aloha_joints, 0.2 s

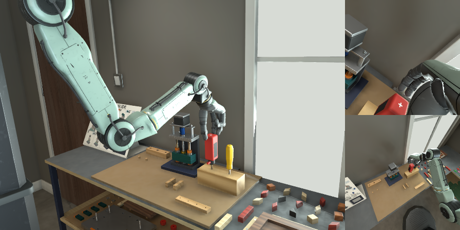R joints 9 16 100 10 -81 -14, 665 -40 246, 0 0 -100, 99 12 0, 60, tips 19 17 149, 30 96 150, 8 96 150, -13 49 80. Torso joints 825. Base. Camera -233 -786 641, 66 71 -26, 72 -69 -6
[0.158, 0.279, 1.750, 0.166, -1.406, -0.249, 0.52, 0.019, 0.017, 0.149, 0.030, 0.096, 0.150, 0.008, 0.096, 0.150, -0.013, 0.049, 0.080, 0.825, 0.000, 0.000, 0.000]

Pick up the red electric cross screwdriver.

[0.156, 0.265, 1.730, 0.162, -1.371, -0.247, 0.52, 0.020, 0.017, 0.149, 0.030, 0.096, 0.150, 0.008, 0.096, 0.150, -0.013, 0.048, 0.080, 0.825, 0.000, 0.000, 0.000]
